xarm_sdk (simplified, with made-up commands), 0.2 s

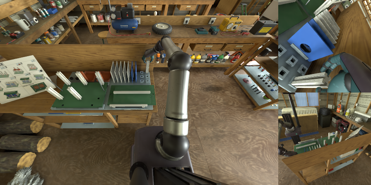R 742 72 166, 26 0 -97, 0 100 0, 36, tips 15 22 124, 24 72 125, 7 72 125, -10 41 66, -21 40 59. Base. Head 0 56. Camera 15 154 724, 56 0 -83, 0 -100 0
arm.set_servo_cartesian([741.7, 71.7, 166.2, -179.8, 15.1, -179.8])
arm.set_gripper_position(314)
arm.move_thumb(14.9, 21.6, 124.4)
arm.move_index(23.7, 72.0, 125.0)
arm.move_middle(6.6, 72.2, 125.0)
arm.move_ring(-9.7, 40.7, 65.5)
arm.move_little(-21.2, 39.6, 59.0)
base.move(0.0, 0.0, 0.0)
head.move(0.0, 56.0)

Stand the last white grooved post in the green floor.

arm.set_servo_cartesian([742.2, 72.2, 166.1, -179.8, 15.1, -179.8])
arm.set_gripper_position(256)
arm.move_thumb(14.9, 26.6, 124.4)
arm.move_index(23.7, 68.0, 125.0)
arm.move_middle(6.6, 67.2, 125.0)
arm.move_ring(-9.8, 40.8, 65.3)
arm.move_little(-20.9, 39.6, 59.0)
base.move(0.0, 0.1, 0.0)
